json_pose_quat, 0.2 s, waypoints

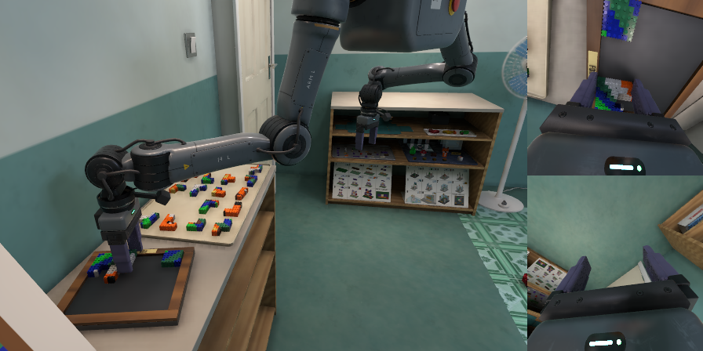R 267 -379 29, 0 0 -100, 0 100 0, 94. L 222 655 41, 0 0 -100, -75 66 0, 61. Base. Camera -403 839 481, 67 -62 -40, -69 -72 -2
{"right": {"position": [0.267, -0.379, 0.029], "rotation": [0.000, 0.000, 1.000, 0.000], "gripper": 0.094}, "left": {"position": [0.222, 0.655, 0.041], "rotation": [0.001, -0.412, 0.911, 0.000], "gripper": 0.061}, "base": [0.000, 0.000, 0.000]}

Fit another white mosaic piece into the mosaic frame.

{"right": {"position": [0.266, -0.379, 0.029]}, "left": {"position": [0.223, 0.656, 0.036], "rotation": [0.001, -0.412, 0.911, 0.001], "gripper": 0.050}}
